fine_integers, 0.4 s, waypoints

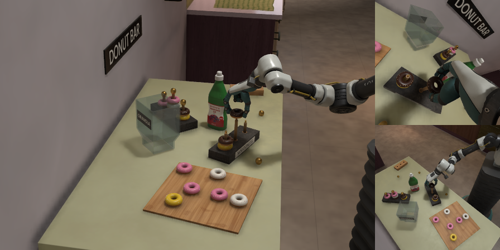R 456 -503 152, 1 -1 -100, 73 -68 2, 48, tips 15 15 125, 23 78 125, 6 78 125, -10 41 63, -21 39 57. Base. Camera 930 1124 935, -16 -88 -45, -99 17 1
45624,-50270,15182,28674,12419,111,4770,1473,1533,12469,2342,7775,12518,608,7832,12532,-980,4072,6253,-2103,3922,5662,0,0,0

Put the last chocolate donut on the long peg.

45750,-50013,13535,28666,12446,102,3202,1479,1755,12457,2334,7655,12510,608,7632,12532,-994,4117,6297,-2152,3919,5750,-3,-10,1
